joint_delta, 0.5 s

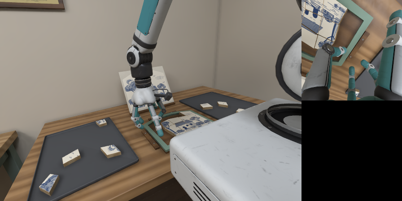R joints -19 19 126 -3 37 -46, 452 128 72, -1 -3 -100, 39 92 -3, 54, tips 0 -35 147, 113 -36 129, 20 28 147, -20 28 147, -112 -37 129. Torso joints 692. Base. Camera -8 317 341, 86 -38 -34, -43 -90 -9

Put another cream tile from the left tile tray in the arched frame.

R464628294525567501501t500500500i500500500m500500500r500500500l499500500 B500500500
